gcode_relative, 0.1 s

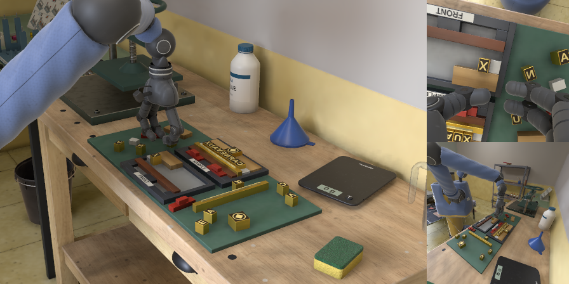R 605 -487 941, -3 0 -100, 38 93 -1, 20, tips 0 -23 159, 15 20 161, -15 20 161. Base. Camera -680 -1281 1626, 81 41 -42, 45 -89 1

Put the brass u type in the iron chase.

G91 G1 X19.4 Y4.2 Z-2.1 A0.2 B-0.3 C3.3 S20.6
